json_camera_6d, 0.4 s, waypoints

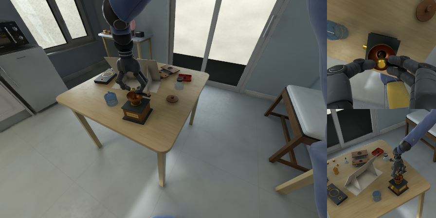R -161 -100 661, 1 74 67, 98 11 -14, 28, tips 0 -26 158, 15 25 160, -15 24 160. Base. Camera 555, 0 -74 -68
{"arm": {"position": [-0.161, -0.100, 0.661], "rotation": [0.180, -0.662, 0.728, 0.984, 0.115, -0.139], "gripper": 0.028, "thumb": [0.000, -0.026, 0.158], "index": [0.015, 0.025, 0.160], "middle": [-0.015, 0.024, 0.160]}, "base": [0.000, 0.000, 0.000]}

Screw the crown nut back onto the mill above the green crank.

{"arm": {"position": [-0.160, -0.099, 0.660], "rotation": [-0.630, -0.524, 0.573, 0.776, -0.429, 0.462], "gripper": 0.028, "thumb": [0.000, -0.026, 0.158], "index": [0.015, 0.025, 0.160], "middle": [-0.015, 0.024, 0.160]}, "base": [0.000, 0.000, 0.000]}
